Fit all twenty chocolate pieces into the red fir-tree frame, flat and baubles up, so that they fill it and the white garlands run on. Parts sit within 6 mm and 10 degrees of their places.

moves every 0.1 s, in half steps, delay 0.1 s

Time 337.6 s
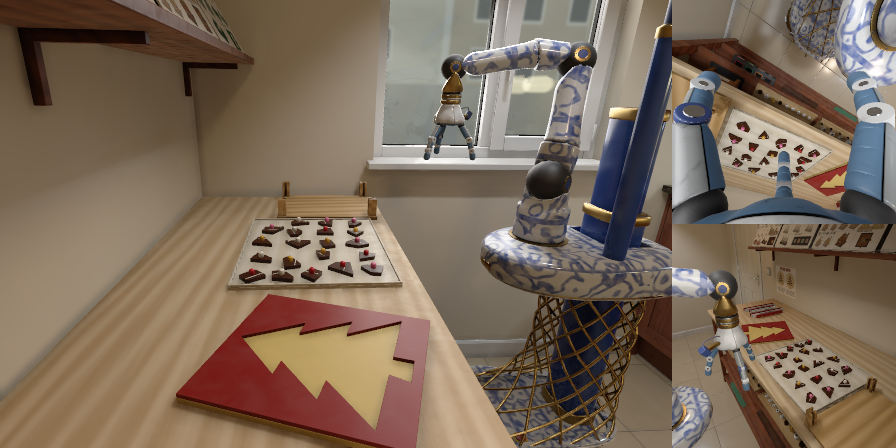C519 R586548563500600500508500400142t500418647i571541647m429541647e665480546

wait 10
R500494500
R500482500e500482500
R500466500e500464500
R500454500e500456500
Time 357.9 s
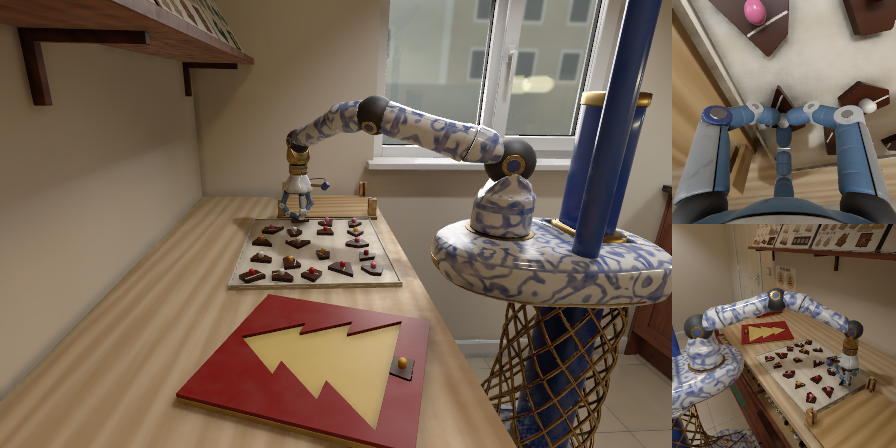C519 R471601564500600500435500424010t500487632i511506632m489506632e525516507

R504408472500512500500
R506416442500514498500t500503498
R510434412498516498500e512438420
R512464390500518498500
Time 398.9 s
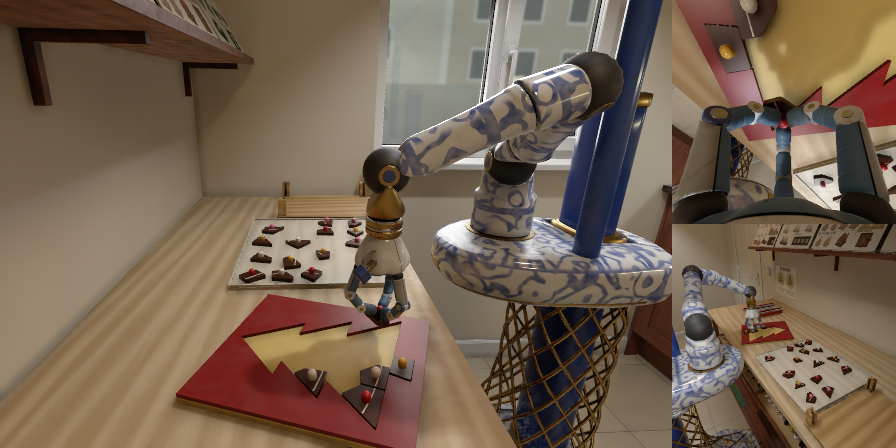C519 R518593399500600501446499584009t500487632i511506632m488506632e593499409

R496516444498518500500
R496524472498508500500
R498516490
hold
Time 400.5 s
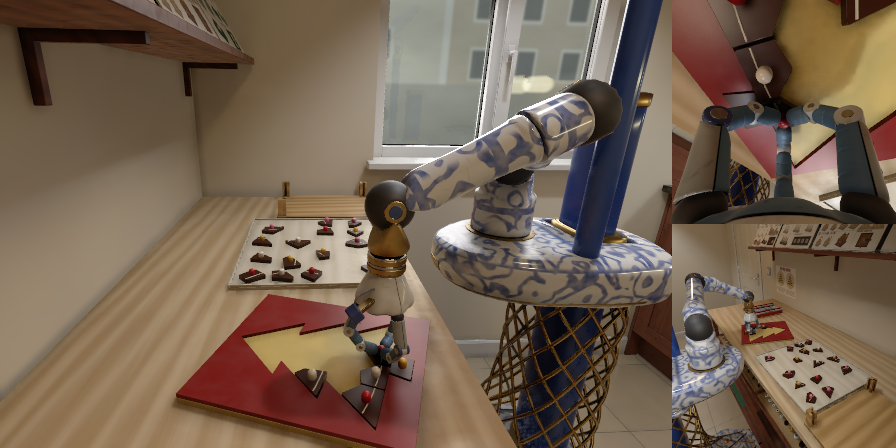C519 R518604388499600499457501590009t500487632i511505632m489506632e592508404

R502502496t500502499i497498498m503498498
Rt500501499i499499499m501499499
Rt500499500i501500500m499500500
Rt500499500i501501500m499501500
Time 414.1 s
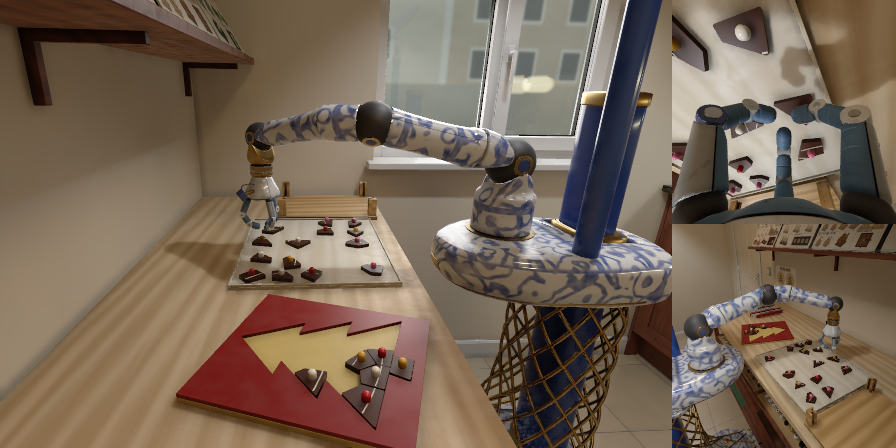C519 R450594515501600499442501582020t500482633i515509633m484509632e520519473

R486520526
R494514508
hold
hold
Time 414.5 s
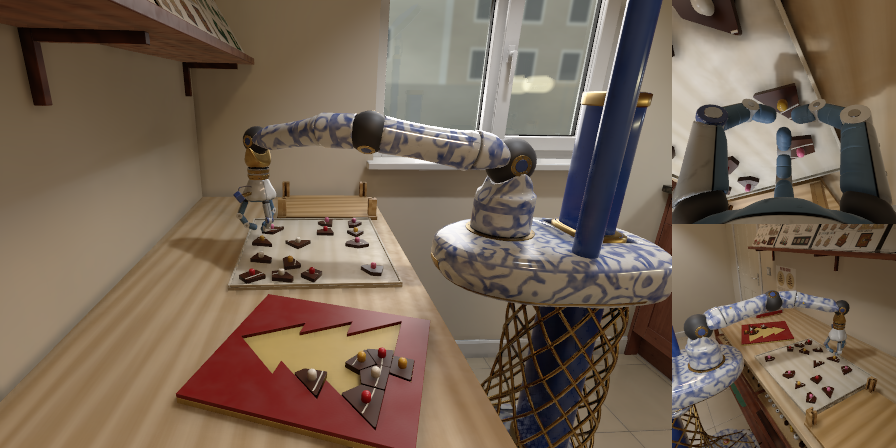C519 R448597520500600499443501582020t500482633i515509633m484509632e519525482

hold
R502516498
R502530496
R502532498
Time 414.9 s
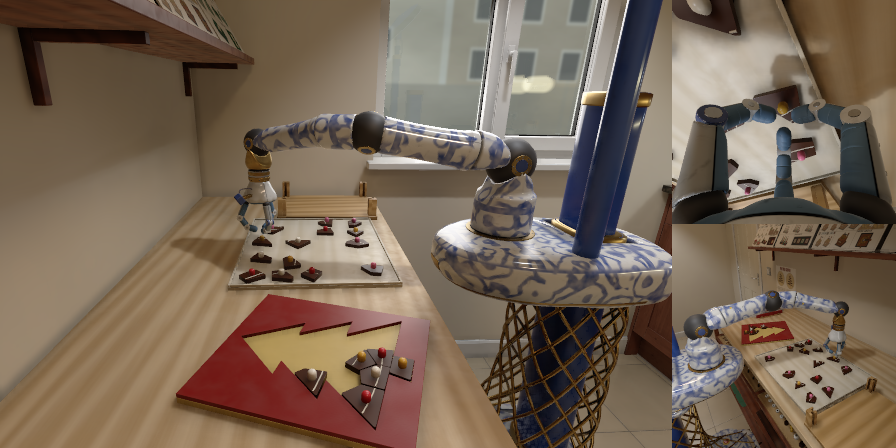C519 R448600520500600499443500582020t500482633i515509633m484509632e519525482

R502526500
R500516500
R500508500
R500504500
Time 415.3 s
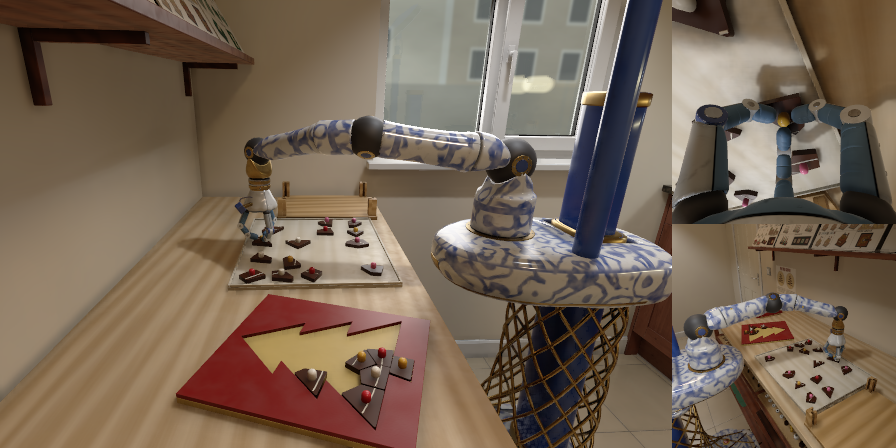C519 R448605520500600500443500582020t500482633i515509633m484509632e518527481

hold
Rt500503500i498498500m502499500
Rt500505500i496497500m504498500
Rt500505500
Rt500505500i495498500m504498500
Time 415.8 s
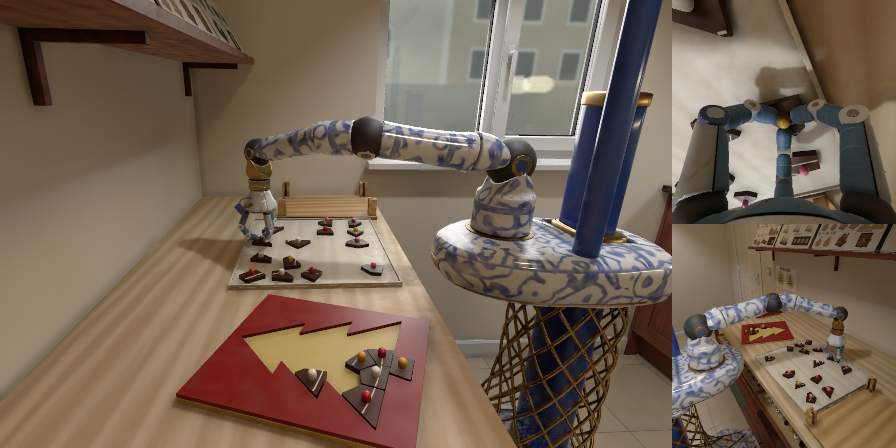C519 R448605520500600500443500582016t500485633i514508633m486508632e518528481

Rt500504500i495498500m504498500
Rt500500499i498499499m501499499
Rt500502497i496497496m504498497
Rt500503497i495497495m505497496
hold
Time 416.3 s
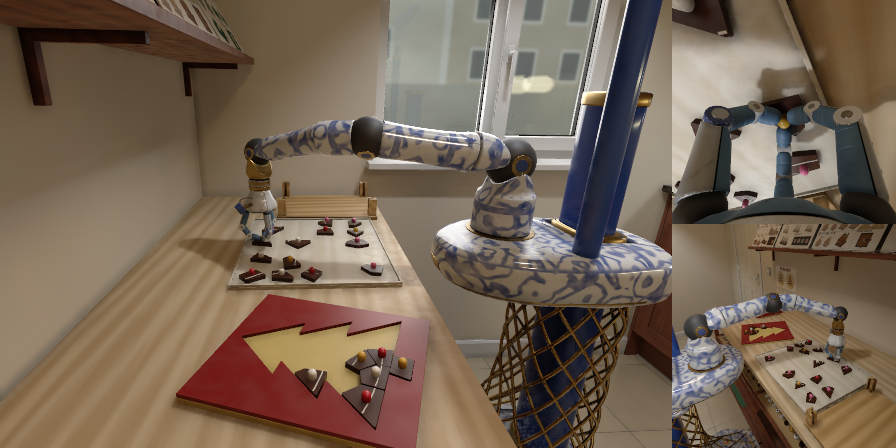C519 R448605520500600500443500582010t500487633i511506633m488507632e518528481

hold
R502474498e504488490
R508448488500494500500e508470474
R528446458500484500500
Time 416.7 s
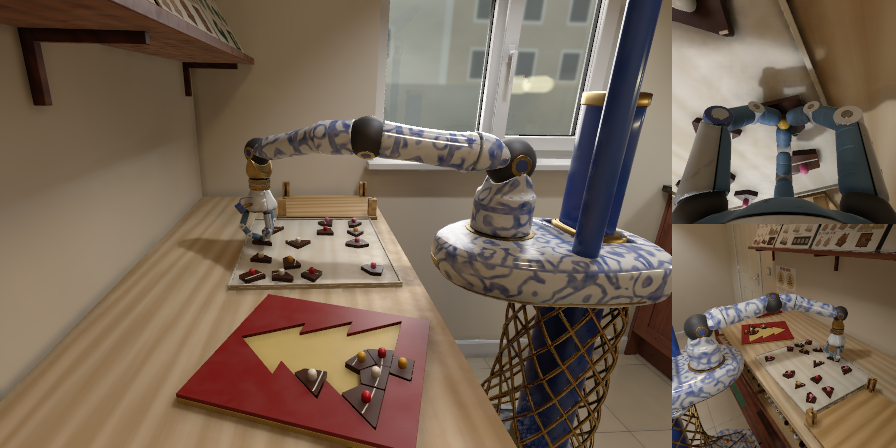C519 R448603520500600500443500582009t500488632i511506632m488507632e518527481

R548458428502478500500
R564476404502470500500
R570492394500464498500e548442392
R572498392500462496500e554452402
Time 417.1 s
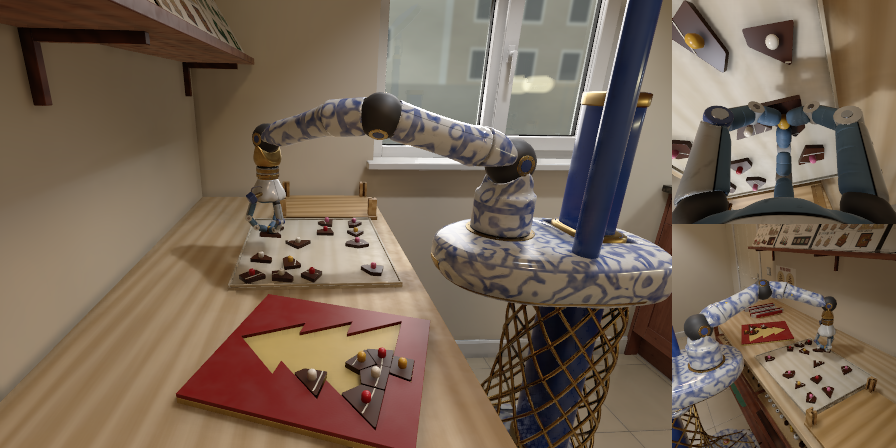C519 R457594505499600500430499571009t500488632i511506632m488507632e524512462

R572500394500460498500e562452412
R574500394500456498500
R572500392502454498500
R572500392500454498500
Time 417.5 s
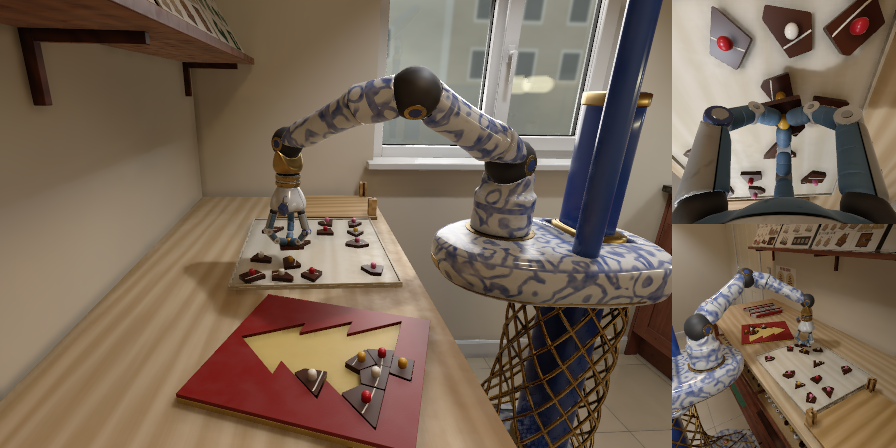C519 R473594482499600500412499547009t500488632i511506632m488507632e538501442

R572498394500454498500e574464446
R572498396500454498500e574470450
R572500394500454498500
R570500396500456498500
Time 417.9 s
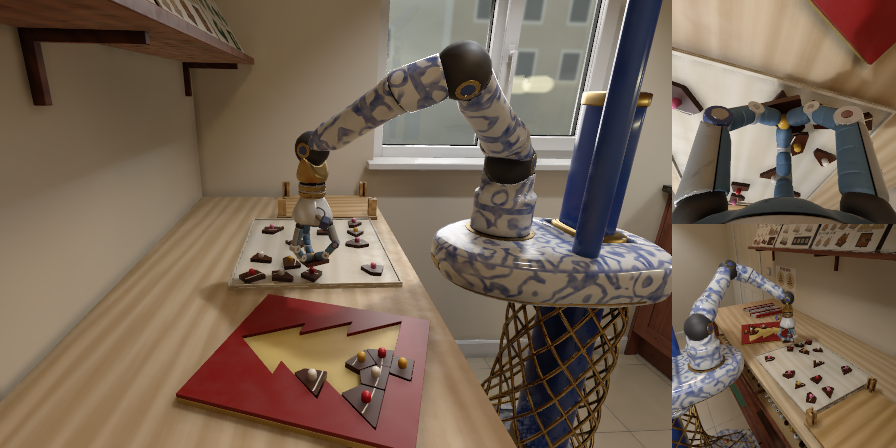C519 R488594458499600500401499513009t500488632i511506632m488507632e555492430

R570500396500456498500
R570498396500458498500e572482474
R570498396500460498500e570488474
R570500398500464498500e566490480
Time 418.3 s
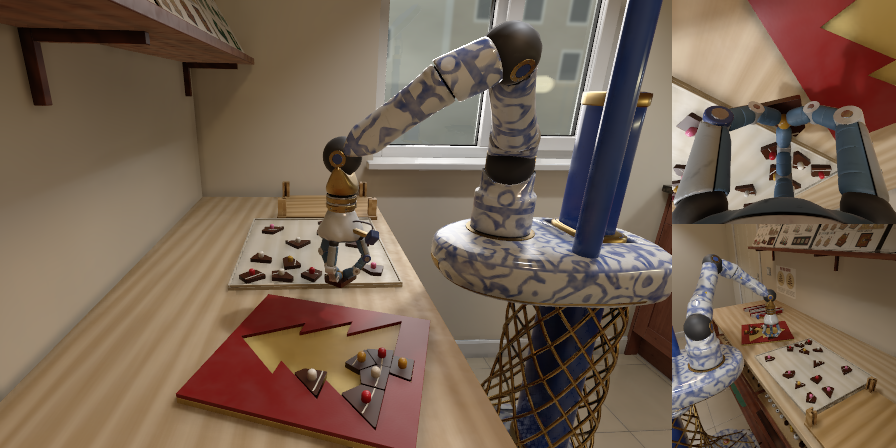C519 R504594435499600500402499480009t500488632i511506632m488507632e571486424

R566500402498468500500e560494484
R558502416498474500500i497497497
R548506432500482498500
R530514454500490498500
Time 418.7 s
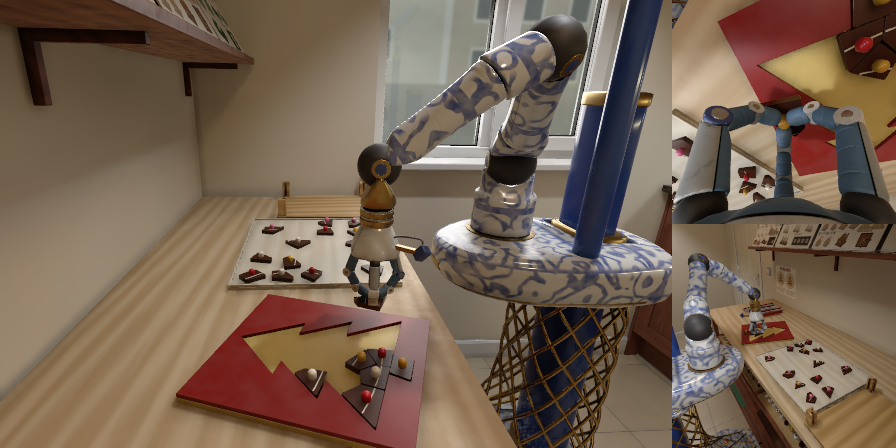C519 R518594414499600500410499456009t500488632i511506632m488507632e585485420

R514522476498494500500
R506516492
hold
hold
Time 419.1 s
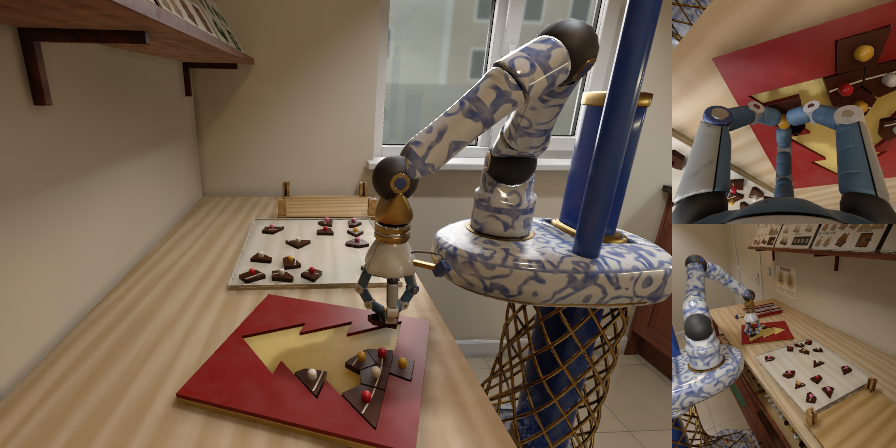C519 R522597407500600500413500451009t500488632i511505632m489507632e587486418

hold
R500510500
R500518502498502500500
R500518502
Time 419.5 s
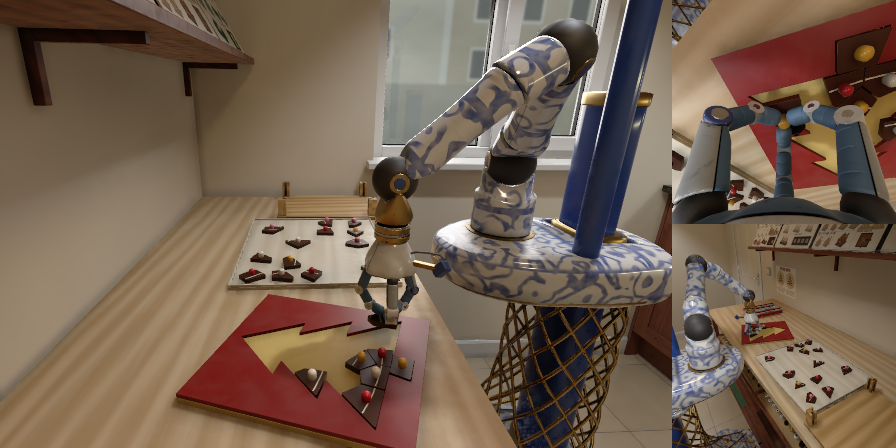C519 R522598407500600500413500451009t500488632i511505632m489507632e587487418

R500516502
R500516500
R500514500
R500510502i496498498m504497496
